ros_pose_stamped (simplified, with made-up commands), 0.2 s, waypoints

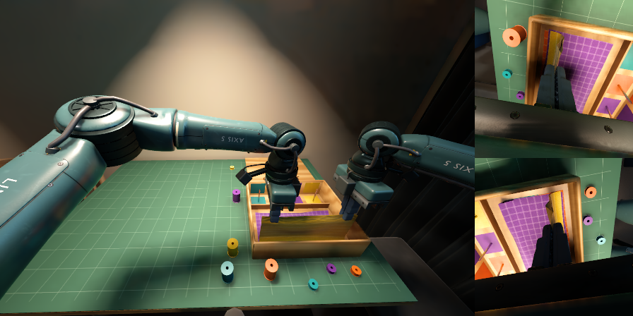R 394 -290 922, -6 -1 -100, -100 -7 6, 2. L 391 -101 920, -7 0 -100, 100 -5 -7, 2. Base. Head -1 31. Camera 119 -1 1260, 86 -1 -52, -2 -100 0
right_pose: {position: {x: 0.3937, y: -0.2903, z: 0.9216}, orientation: {x: 0.730, y: -0.682, z: -0.020, w: 0.024}}
right_gripper: {position: 0.0017}
left_pose: {position: {x: 0.3911, y: -0.1006, z: 0.9196}, orientation: {x: -0.726, y: -0.687, z: 0.027, w: 0.025}}
left_gripper: {position: 0.0017}
base: {forward: 0.0000, left: 0.0000, turn_left: 0.000}
head: {pan: -0.015, tilt: 0.542}

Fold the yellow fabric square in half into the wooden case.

right_pose: {position: {x: 0.4071, y: -0.2905, z: 0.9106}, orientation: {x: 0.721, y: -0.691, z: -0.034, w: 0.036}}
right_gripper: {position: 0.0000}
left_pose: {position: {x: 0.4045, y: -0.1009, z: 0.9096}, orientation: {x: -0.716, y: -0.696, z: 0.037, w: 0.040}}
left_gripper: {position: 0.0000}
base: {forward: 0.0001, left: 0.0002, turn_left: 0.000}
